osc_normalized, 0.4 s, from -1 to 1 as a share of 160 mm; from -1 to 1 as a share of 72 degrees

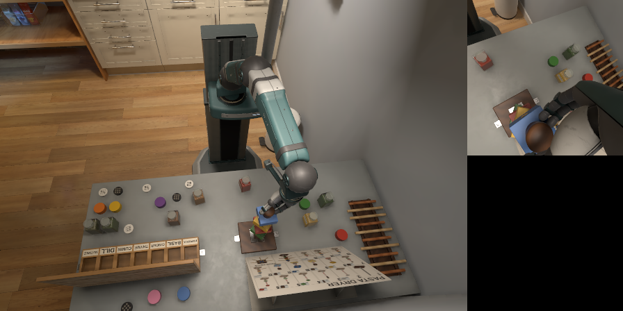R 656 51 351, 19 -57 -80, -25 76 -60, 49, tips 15 15 124, 21 79 125, 4 78 125. Base. Camera 896 -115 1115, -50 9 -86, 11 99 3

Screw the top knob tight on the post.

[-0.008, -0.027, -0.003, -0.003, 0.002, 0.642, -0.01, 0.000, 0.000, 0.000, 0.000, 0.000, 0.000, 0.000, 0.000, 0.000, 0.000, 0.000, 0.000]
